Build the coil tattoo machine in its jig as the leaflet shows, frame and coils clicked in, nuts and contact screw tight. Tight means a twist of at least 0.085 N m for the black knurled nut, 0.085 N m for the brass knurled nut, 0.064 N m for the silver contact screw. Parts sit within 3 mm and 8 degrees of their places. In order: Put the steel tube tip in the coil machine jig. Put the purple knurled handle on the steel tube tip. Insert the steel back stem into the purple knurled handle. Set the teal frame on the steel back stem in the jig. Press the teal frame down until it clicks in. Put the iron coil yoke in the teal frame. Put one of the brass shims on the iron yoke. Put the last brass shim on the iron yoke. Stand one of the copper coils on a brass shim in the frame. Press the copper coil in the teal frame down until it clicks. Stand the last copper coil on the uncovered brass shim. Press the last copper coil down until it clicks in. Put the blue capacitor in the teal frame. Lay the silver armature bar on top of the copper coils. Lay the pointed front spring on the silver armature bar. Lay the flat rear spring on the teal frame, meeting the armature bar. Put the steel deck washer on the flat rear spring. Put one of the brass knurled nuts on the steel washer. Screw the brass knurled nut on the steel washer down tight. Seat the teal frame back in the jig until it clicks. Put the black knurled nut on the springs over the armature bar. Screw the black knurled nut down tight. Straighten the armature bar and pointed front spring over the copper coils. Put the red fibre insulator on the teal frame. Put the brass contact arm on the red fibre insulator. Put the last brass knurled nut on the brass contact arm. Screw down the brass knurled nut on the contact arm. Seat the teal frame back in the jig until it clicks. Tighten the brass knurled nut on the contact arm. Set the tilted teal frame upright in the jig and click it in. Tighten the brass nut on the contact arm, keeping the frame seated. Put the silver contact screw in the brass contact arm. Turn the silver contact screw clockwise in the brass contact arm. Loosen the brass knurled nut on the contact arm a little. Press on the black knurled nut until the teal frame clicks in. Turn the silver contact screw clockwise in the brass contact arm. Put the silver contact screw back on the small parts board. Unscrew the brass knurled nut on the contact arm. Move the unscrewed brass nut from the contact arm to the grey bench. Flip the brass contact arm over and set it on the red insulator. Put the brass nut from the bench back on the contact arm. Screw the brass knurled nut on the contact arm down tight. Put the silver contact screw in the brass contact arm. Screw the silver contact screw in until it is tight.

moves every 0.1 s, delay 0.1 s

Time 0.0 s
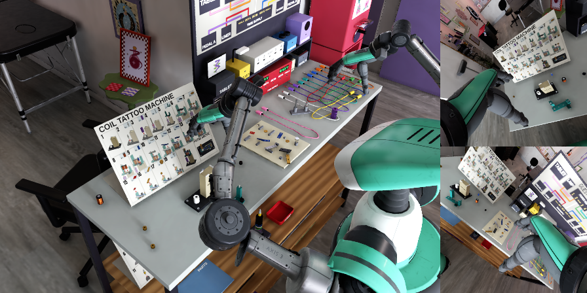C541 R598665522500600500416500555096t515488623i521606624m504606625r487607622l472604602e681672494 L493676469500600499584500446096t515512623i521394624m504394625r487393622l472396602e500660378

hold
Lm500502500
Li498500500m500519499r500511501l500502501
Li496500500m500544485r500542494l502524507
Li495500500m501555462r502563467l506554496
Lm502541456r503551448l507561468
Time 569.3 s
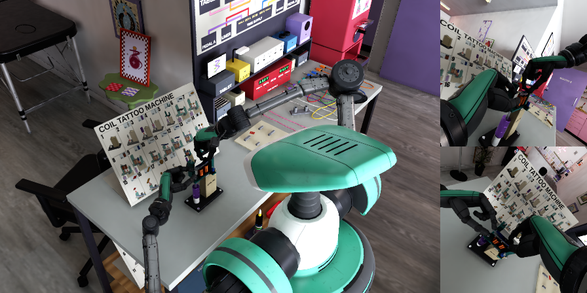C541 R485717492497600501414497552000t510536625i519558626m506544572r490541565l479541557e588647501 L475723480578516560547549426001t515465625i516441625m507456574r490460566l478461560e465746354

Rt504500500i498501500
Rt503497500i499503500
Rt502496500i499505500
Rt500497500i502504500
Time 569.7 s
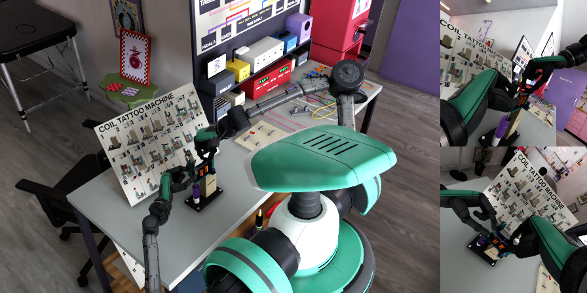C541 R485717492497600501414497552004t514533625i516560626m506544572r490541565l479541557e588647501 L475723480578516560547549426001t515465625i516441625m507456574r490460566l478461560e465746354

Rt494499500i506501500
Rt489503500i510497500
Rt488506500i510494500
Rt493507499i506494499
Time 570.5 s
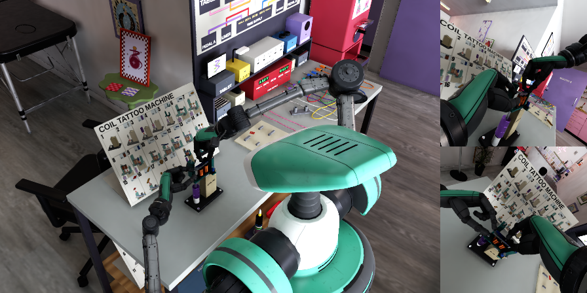C541 R485717492497600501414497552000t505540625i526554625m506544572r490541565l479541557e588647501 L475723480578516560547549426001t515465625i516441625m507456574r490460566l478461560e465746354

Rt507504499
Rt508504499i497495498
Rt508504498i496495497
Rt509505498i496495497
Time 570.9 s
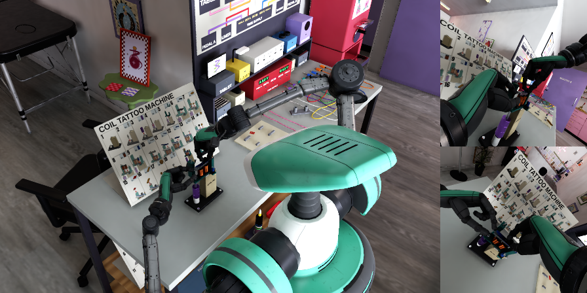C541 R485717492497600501414497552000t507538625i523556626m506544572r490541565l479541557e588647501 L475723480578516560547549426001t515465625i516441625m507456574r490460566l478461560e465746354

Rt509506498i496495497
Rt509507498i497494498
Rt508508498i497493498
hold
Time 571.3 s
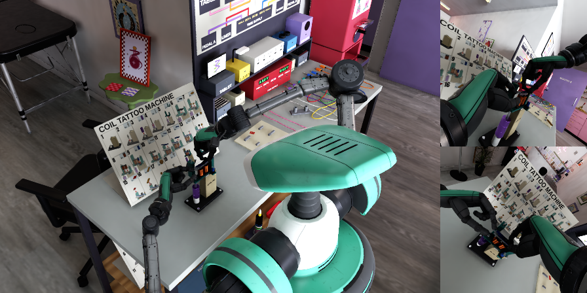C541 R485717492497600501414497552001t511535625i518558626m506544572r490541565l479541557e588647501 L475723480578516560547549426001t515465625i516441625m507456574r490460566l478461560e465746354

Rt503499500i499502500
Rt502496500i499505500
Rt500496500i500505500
Rt496498500i504503500
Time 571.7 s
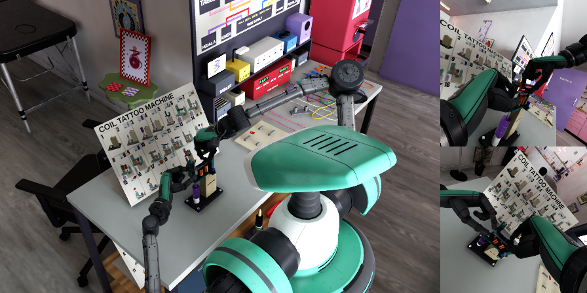C541 R485717492497600501414497552004t515533625i516561626m506544572r490541565l479541557e588647501 L475723480578516560547549426001t515465625i516441625m507456574r490460566l478461560e465746354

Rt491501500i509499500
Rt488505500i511495500
Rt491507499i508493499
Rt497507499i502493499
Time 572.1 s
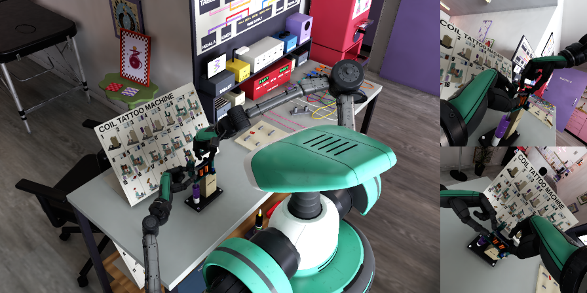C541 R485717492497600501414497552004t505533625i526560626m506544572r490541565l479541557e588647501 L475723480578516560547549426001t515465625i516441625m507456574r490460566l478461560e465746354

Rt504508499i497492498
Rt507509499i495492498
Rt508505500i496495499
hold
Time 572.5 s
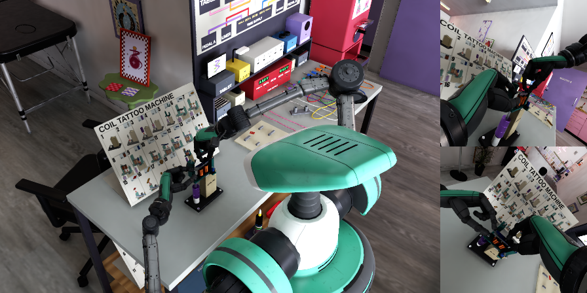C541 R485717492497600501414497552000t505540625i525554625m506544572r490541565l479541557e588647501 L475723480578516560547549426001t515465625i516441625m507456574r490460566l478461560e465746354

Rt508504499
Rt508505499i497495498
Rt508505498i496495497
Rt509506498i496495497
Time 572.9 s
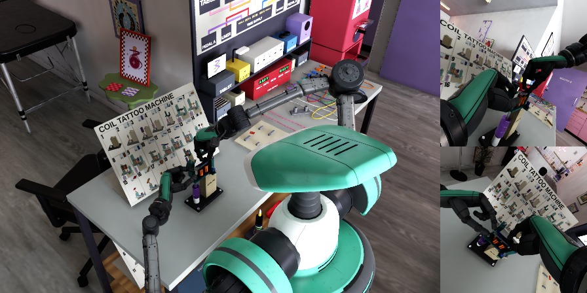C541 R485717492497600501414497552000t508538625i523556626m506544572r490541565l479541557e588647501 L475723480578516560547549426001t515465625i516441625m507456574r490460566l478461560e465746354

Ri496494497
Rt508508498i497493498
Rt507509497
Rt503500499i498501500
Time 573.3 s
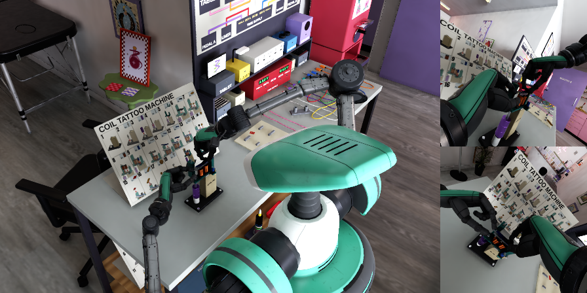C541 R485717492497600501414497552001t512535625i517558626m506544572r490541565l479541557e588647501 L475723480578516560547549426001t515465625i516441625m507456574r490460566l478461560e465746354

Rt503497500i499504500
Rt502496500i499505500
Rt498497500i502503500
Rt492499500i507501500
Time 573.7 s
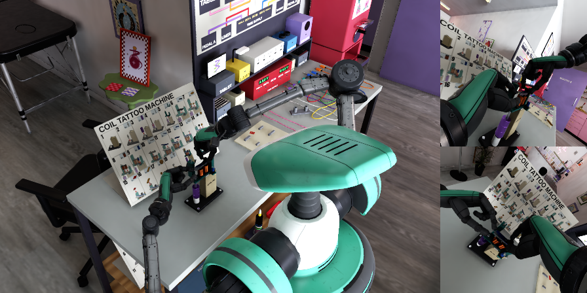C541 R485717492497600501414497552006t516532625i516562626m506544572r490541565l479541557e588647501 L475723480578516560547549426001t515465625i516441625m507456574r490460566l478461560e465746354

Rt488503500i510497500
Rt489506500i510494500
Rt495507499i505493499
Rt502508499i499492498
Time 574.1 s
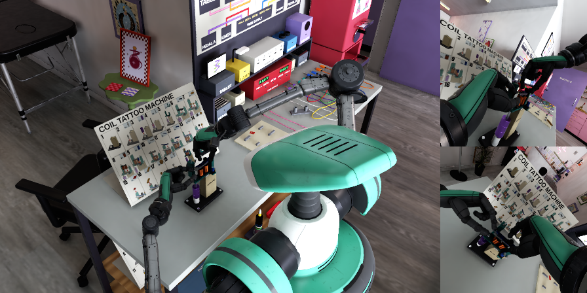C541 R485717492497600501414497552004t504533625i526561626m506544572r490541565l479541557e588647501 L475723480578516560547549426001t515465625i516441625m507456574r490460566l478461560e465746354

Rt507509499i496492498
Rt507508499i495492498
Rt508505500i497495499
R500500500i497496498
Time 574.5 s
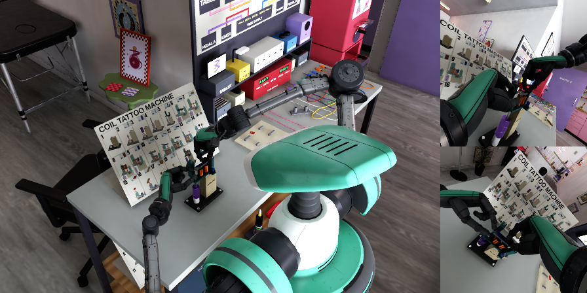C541 R485717492497600501414497552000t505540625i524554625m506544572r490541565l479541557e588647501 L475723480578516560547549426001t515465625i516441625m507456574r490460566l478461560e465746354

Rt508504499i497496498
Rt508505498i496496498
Rt509506498i496495498
Rt509507498i496494498
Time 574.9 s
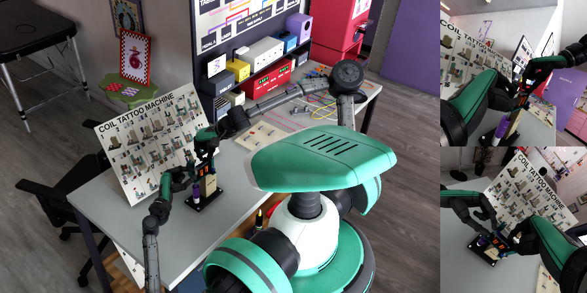C541 R485717492497600501414497552000t508537625i522557626m506544572r490541565l479541557e588647501 L475723480578516560547549426001t515465625i516441625m507456574r490460566l478461560e465746354

Ri497494498
Rt508508497
hold
Rt503498500i498503500
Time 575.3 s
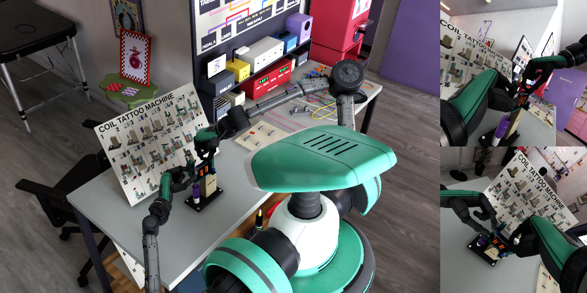C541 R485717492497600501414497552001t513535625i517558626m506544572r490541565l479541557e588647501 L475723480578516560547549426001t515465625i516441625m507456574r490460566l478461560e465746354

Rt501496500i498505500
Rt500496500i500505500
Rt495498500i505502500
Rt490502500i509499500
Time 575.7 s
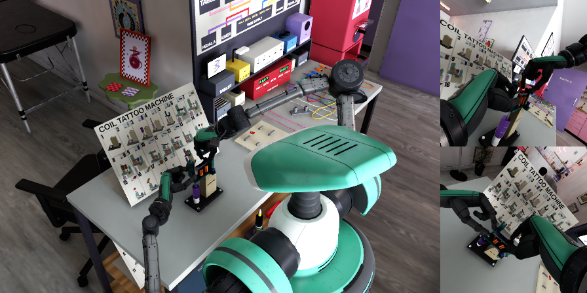C541 R485717492497600501414497552007t515532625i515562626m506544572r490541565l479541557e588647501 L475723480578516560547549426001t515465625i516441625m507456574r490460566l478461560e465746354

Rt488505500i511495500
Rt492507499i507494499
Rt499508499i502493499
Rt505509499i497492498
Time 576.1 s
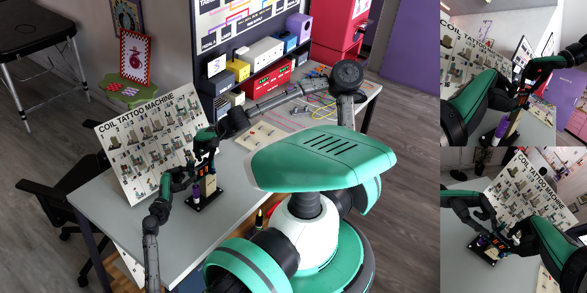C541 R485717492497600501414497552002t503535625i527559626m506544572r490541565l479541557e588647501 L475723480578516560547549426001t515465625i516441625m507456574r490460566l478461560e465746354

Rt507509499i495491498
Rt508504500i496495499
hold
Rt508504499i497496498
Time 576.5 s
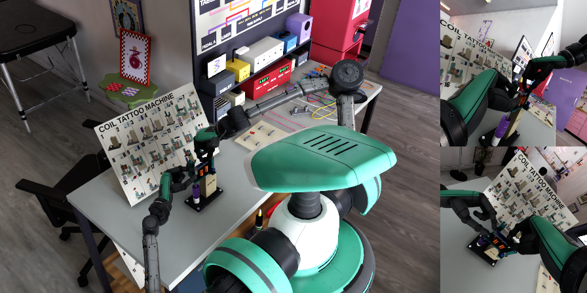C541 R485717492497600501414497552000t505540625i524555626m506544572r490541565l479541557e588647501 L475723480578516560547549426001t515465625i516441625m507456574r490460566l478461560e465746354

Rt508505499i497495498
Rt508505498i496495497
Rt509506498i496494497
Ri496494497
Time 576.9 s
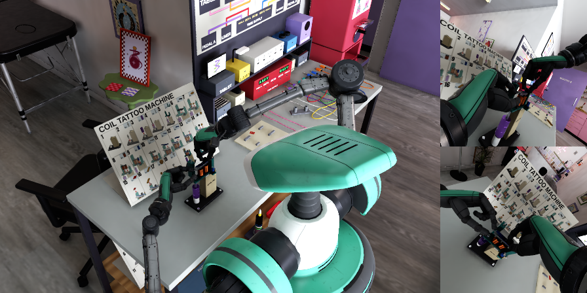C541 R485717492497600501414497552000t509537625i522557626m506544572r490541565l479541557e588647501 L475723480578516560547549426001t515465625i516441625m507456574r490460566l478461560e465746354

Rt508508498i497493498
Rt507509497
Rt503499499i498502500
Rt502496500i499504500
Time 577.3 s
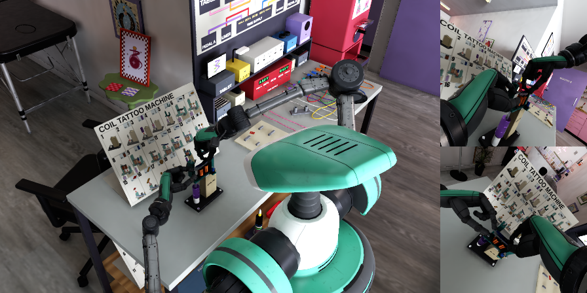C541 R485717492497600501414497552002t514535625i516559626m506544572r490541565l479541557e588647501 L475723480578516560547549426001t515465625i516441625m507456574r490460566l478461560e465746354

Rt501496500i500505500
Rt497498500i503503500
Rt492501500i508500500
Rt488504500i510496500
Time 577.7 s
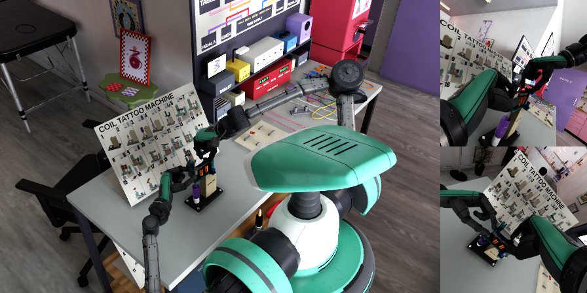C541 R485717492497600501414497552008t515531625i516563626m506544572r490541565l479541557e588647501 L475723480578516560547549426001t515465625i516441625m507456574r490460566l478461560e465746354

Rt489506500i509494500
Rt496507499i504494499
Rt503508499i498493498
Rt507509499i495491498
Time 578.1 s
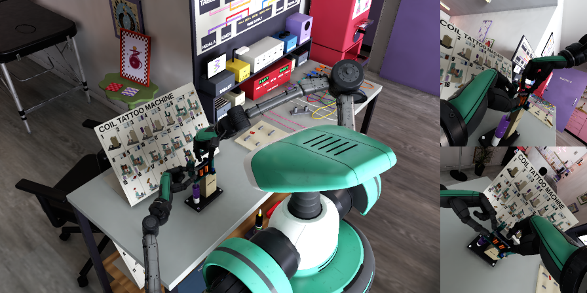C541 R485717492497600501414497552000t503536625i528558626m506544572r490541565l479541557e588647501 L475723480578516560547549426001t515465625i516441625m507456574r490460566l478461560e465746354

Rt508505500i496494499
hold
Rt507504499i497496498
Rt508505499
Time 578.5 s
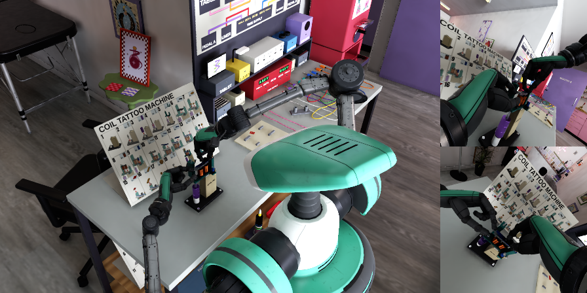C541 R485717492497600501414497552000t506539625i524555626m506544572r490541565l479541557e588647501 L475723480578516560547549426001t515465625i516441625m507456574r490460566l478461560e465746354

Rt508505498i496495497
Rt509506498i496495498
Ri496494498
Rt508508498i496493498
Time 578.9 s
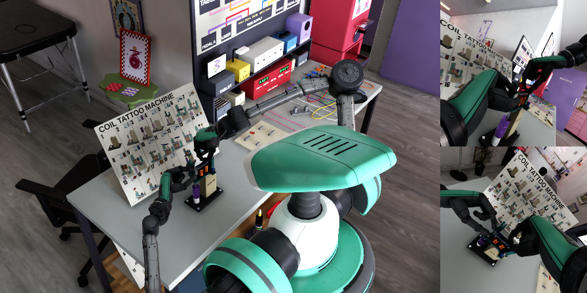C541 R485717492497600501414497552000t509536625i520557626m506544572r490541565l479541557e588647501 L475723480578516560547549426001t515465625i516441625m507456574r490460566l478461560e465746354

Rt507508497
Rt504500500i498501500
Rt503498500i500503500
Rt502496500i500505500
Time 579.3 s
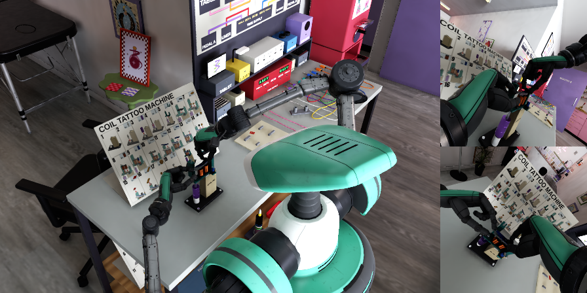C541 R485717492497600501414497552002t514534625i516559626m506544572r490541565l479541557e588647501 L475723480578516560547549426001t515465625i516441625m507456574r490460566l478461560e465746354

Rt499497499i501504499
Rt494499499i506502499
Rt489503500i510498500
Rt488506500i510495500
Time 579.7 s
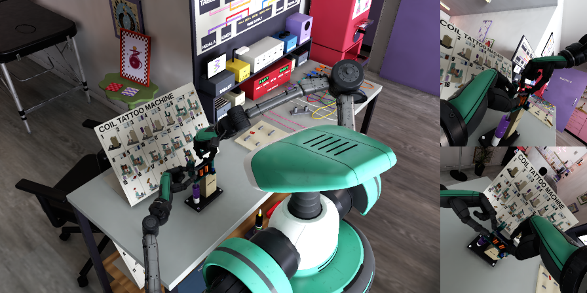C541 R485717492497600501414497552008t514531625i518563625m506544572r490541565l479541557e588647501 L475723480578516560547549426001t515465625i516441625m507456574r490460566l478461560e465746354

Rt493507500i506493500
Rt500507499i500493499
Rt506509499i496491498
Rt507509499i495491498
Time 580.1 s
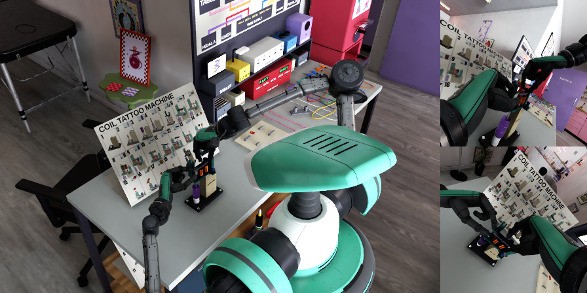C541 R485717492497600501414497552000t503538625i527557625m506544572r490541565l479541557e588647501 L475723480578516560547549426001t515465625i516441625m507456574r490460566l478461560e465746354

Rt508504500i497495499
Ri497496499
Rt508504499i497496498
Rt508505498i496495497
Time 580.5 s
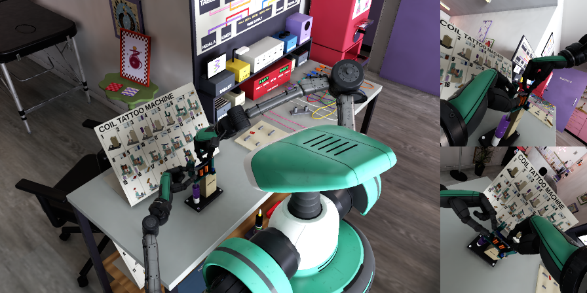C541 R485717492497600501414497552000t507539625i524555626m506544572r490541565l479541557e588647501 L475723480578516560547549426001t515465625i516441625m507456574r490460566l478461560e465746354

Rt508506498i496495497
Rt509506498i496494498
Ri497494498
Rt508508498i498493498
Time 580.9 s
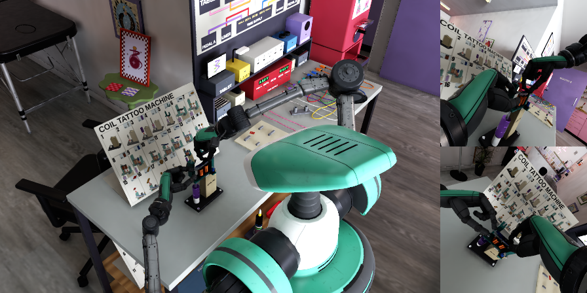C541 R485717492497600501414497552000t510536625i519558626m506544572r490541565l479541557e588647501 L475723480578516560547549426001t515465625i516441625m507456574r490460566l478461560e465746354

Rt507509497
Rt503499500i498502500
Rt502496500i499505500
hold
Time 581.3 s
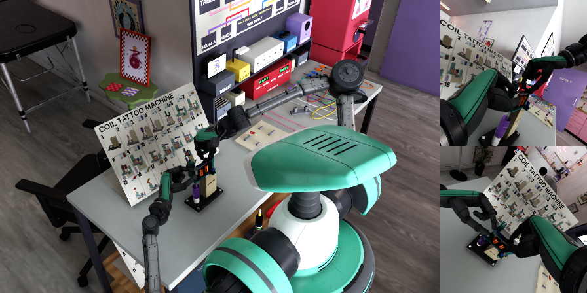C541 R485717492497600501414497552002t514534625i516559626m506544572r490541565l479541557e588647501 L475723480578516560547549426001t515465625i516441625m507456574r490460566l478461560e465746354

Rt496498500i504503500
Rt491501500i509499500
Rt488505500i511496500
Rt491507499i508494499
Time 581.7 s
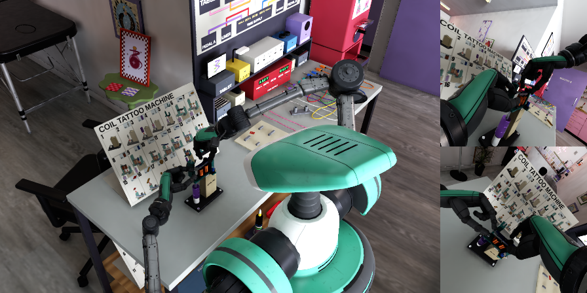C541 R485717492497600501414497552007t511531625i520563626m506544572r490541565l479541557e588647501 L475723480578516560547549426001t515465625i516441625m507456574r490460566l478461560e465746354

Rt497507499i502494499
Rt504508499i497492499
Rt507509499i495491498
Rt508505500i496494499
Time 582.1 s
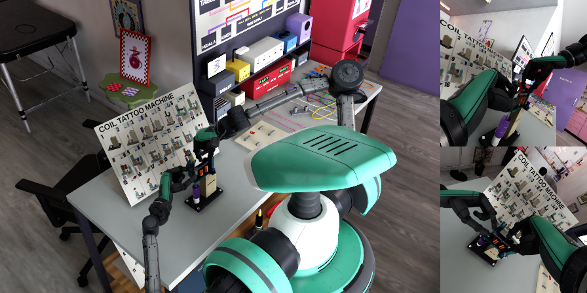C541 R485717492497600501414497552000t504539625i526556625m506544572r490541565l479541557e588647501 L475723480578516560547549426001t515465625i516441625m507456574r490460566l478461560e465746354

hold
Rt508504499i498495498
Rt508505498i497495497
Rt508505498i496495497
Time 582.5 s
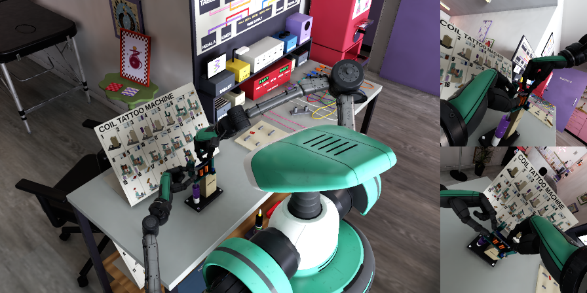C541 R485717492497600501414497552000t507538625i523556626m506544572r490541565l479541557e588647501 L475723480578516560547549426001t515465625i516441625m507456574r490460566l478461560e465746354

Rt509506498i496495497
Rt509507498i496494498
Ri497493498
Rt507508498
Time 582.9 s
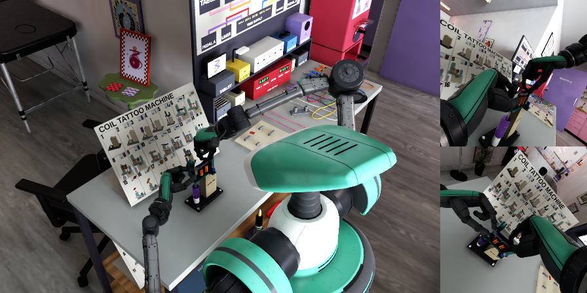C541 R485717492497600501414497552001t512535625i518558626m506544572r490541565l479541557e588647501 L475723480578516560547549426001t515465625i516441625m507456574r490460566l478461560e465746354

Rt504499500i498501500
Rt503497500i499504500
Rt502496500i499505500
Rt498497500i502504500
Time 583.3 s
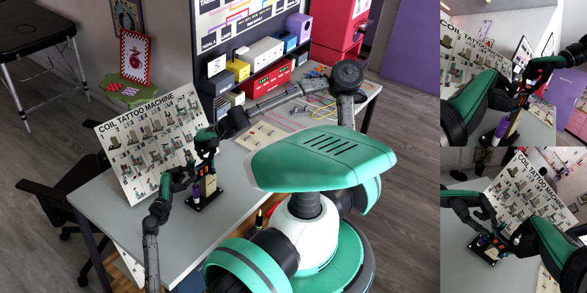C541 R485717492497600501414497552005t515533625i516561626m506544572r490541565l479541557e588647501 L475723480578516560547549426001t515465625i516441625m507456574r490460566l478461560e465746354

Rt493500500i507501500
Rt489504500i511497500
Rt489506500i510494500
Rt495507499i505493499
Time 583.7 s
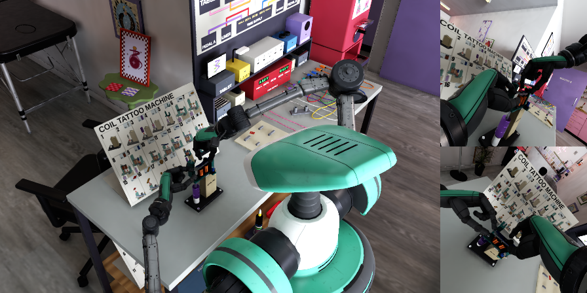C541 R485717492497600501414497552007t509532625i522563626m506544572r490541565l479541557e588647501 L475723480578516560547549426001t515465625i516441625m507456574r490460566l478461560e465746354

Rt502508499i499492499
Rt507509499i496491498
R500500500t507508499i495492498
Rt507504499i496495498
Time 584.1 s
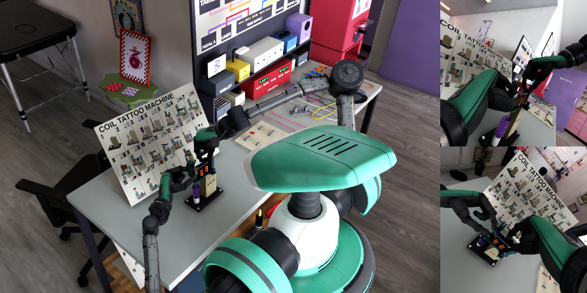C541 R485717492497600501414497552000t505539625i526554625m506544572r490541565l479541557e588647501 L475723480578516560547549426001t515465625i516441625m507456574r490460566l478461560e465746354

Rt508504499i497496498
Ri497496498
Rt509505499i497496498
Rt510505499i496495498
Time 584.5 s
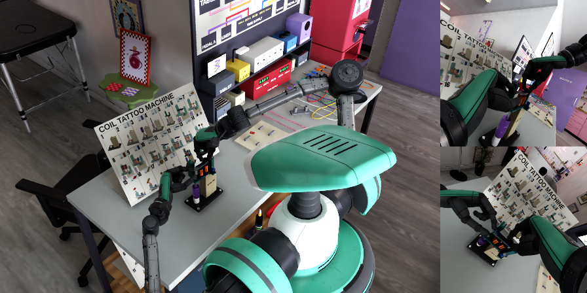C541 R485717492497600501414497552000t506539625i523556626m506544572r490541565l479541557e588647501 L475723480578516560547549426001t515465625i516441625m507456574r490460566l478461560e465746354

Rt510505498i496494497
Rt510506498i496494498
hold
hold
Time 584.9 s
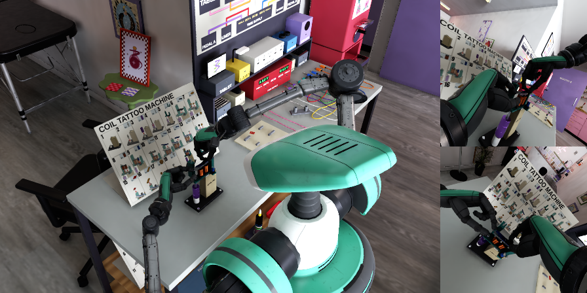C541 R485717492497600501414497552000t510536625i517558626m506544572r490541565l479541557e588648501 L475723480578516560547549426001t515465625i516441625m507456574r490460566l478461560e465746354

Rt505497500i498503500
Rt505494500i499505500
Rt503495500i500505500
Rt496498500i505503500
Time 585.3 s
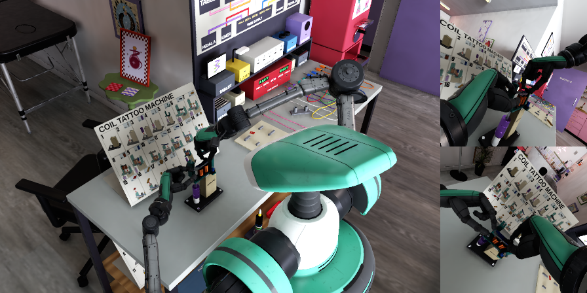C541 R485717492497600501414497552005t514533625i516561626m506544572r490541565l479541557e588648501 L475723480578516560547549426001t515465625i516441625m507456574r490460566l478461560e465746354

Rt490502500i509499500
Rt488506500i511495500
Rt492507500i507494500
Rt499508500i502493499
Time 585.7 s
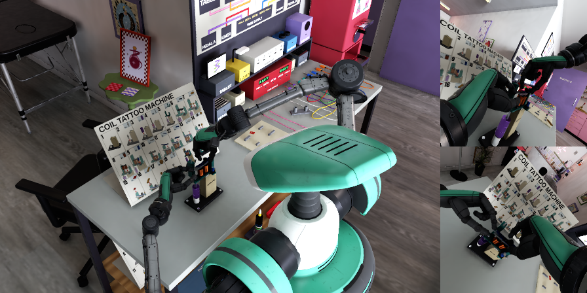C541 R485717492497600501414497552005t506533625i525561626m506544572r490541565l479541557e588647501 L475723480578516560547549426001t515465625i516441625m507456574r490460566l478461560e465746353

Rt505509499i496492498
Rt508509499i495491498
Rt508505500i496495499
hold
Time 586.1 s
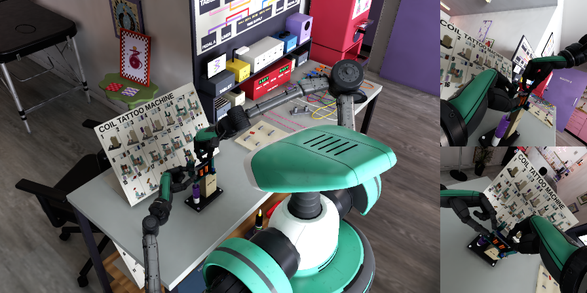C541 R485717492497600501414497552000t505540625i525555626m506544572r490541565l479541557e588647501 L475723480578516560547549426001t515465625i516441625m507456574r490460566l478461560e465746354

Rt508504499i497495498
Rt509505498i497495497
Rt509505498i496495497
Rt510505498i496495497
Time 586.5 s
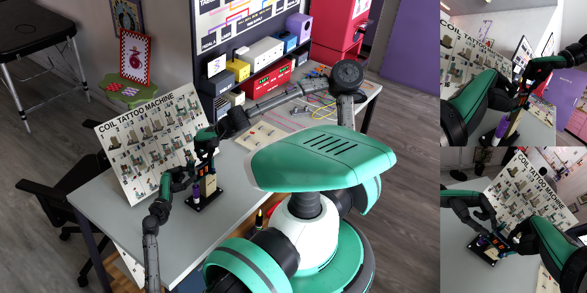C541 R485717492497600501414497552000t507538625i521557626m506544572r490541565l479541557e588648501 L475723480578516560547549426001t515465625i516441625m507456574r490460566l478461560e465746354

Ri496494498
Rt510507498
hold
Rt507498500i499502500
